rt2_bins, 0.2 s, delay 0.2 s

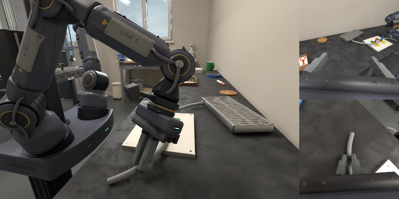R 457 -266 28, -31 -34 -89, -79 61 5, 11. L 267 464 231, 78 -54 -32, -57 -82 0, 110. Camera 556 -542 271, -24 92 -31, 97 25 -3

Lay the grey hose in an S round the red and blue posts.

0 128 128 128 128 128 128 176 128 128 128 128 128 128 0
